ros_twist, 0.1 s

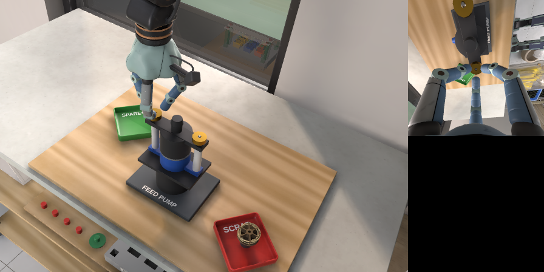R 452 -118 216, 1 0 -100, -68 73 0, 21, tips 0 -19 146, 17 10 146, -16 9 146. Camera -19 -392 689, 67 24 -71, 41 -91 9

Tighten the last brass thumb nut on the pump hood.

twist: {linear: {x: 0.000, y: 0.000, z: 0.000}, angular: {x: 0.03, y: 0.00, z: 0.44}}
gripper: {position: 0.021}
thumb: {thumb_x: 0.000, thumb_y: 0.000, thumb_z: 0.000}
index: {index_x: 0.000, index_y: 0.000, index_z: 0.000}
middle: {middle_x: 0.000, middle_y: 0.000, middle_z: 0.000}
